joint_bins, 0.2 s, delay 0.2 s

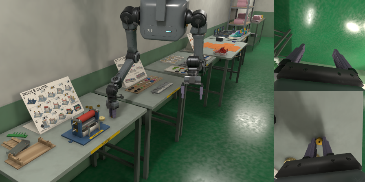R joints -21 -2 11 86 -5 -65 19, 255 -295 19, 0 1 -100, 42 91 1, 23. L joints -11 6 0 126 1 -95 -1, 417 279 328, 34 8 -94, 2 100 9, 94. Torso joints 713. Base. Camera 1787 349 908, -89 -26 -38, -29 96 2

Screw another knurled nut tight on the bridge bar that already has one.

123 127 129 151 125 109 126 28 128 128 128 128 128 128 128 255 128 128 128 128
